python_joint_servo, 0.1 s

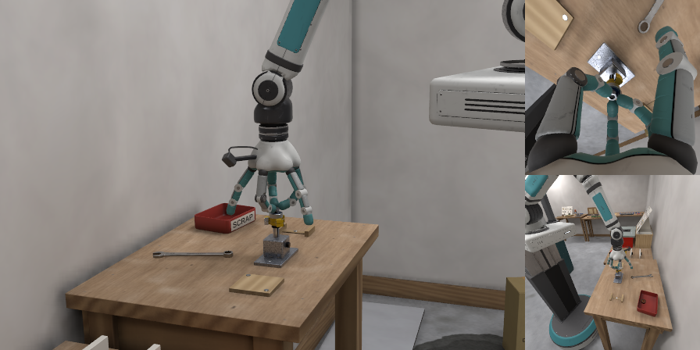R joints -26 47 109 0 25 106, 500 215 103, 0 0 -100, 16 -99 0, 14, tips 0 -15 131, 90 -29 145, 8 12 132, -9 13 132, -90 -29 144. Torso joints 876. Base. Camera -380 1311 498, 62 -75 -22, -77 -64 -2
arm.servo_j([-0.452, 0.816, 1.895, 0.006, 0.434, 1.854])
arm.gripper.move(0.014)
arm.move_thumb(0.000, -0.015, 0.131)
arm.move_index(0.090, -0.029, 0.145)
arm.move_middle(0.008, 0.012, 0.132)
arm.move_ring(-0.009, 0.013, 0.132)
arm.move_little(-0.090, -0.029, 0.144)
torso.move(0.876)
base.move(0.000, 0.000, 0.000)

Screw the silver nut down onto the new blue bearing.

arm.servo_j([-0.454, 0.816, 1.894, -0.002, 0.435, 1.413])
arm.gripper.move(0.017)
arm.move_thumb(0.000, -0.016, 0.131)
arm.move_index(0.096, -0.031, 0.142)
arm.move_middle(0.009, 0.013, 0.132)
arm.move_ring(-0.009, 0.014, 0.132)
arm.move_little(-0.096, -0.031, 0.142)
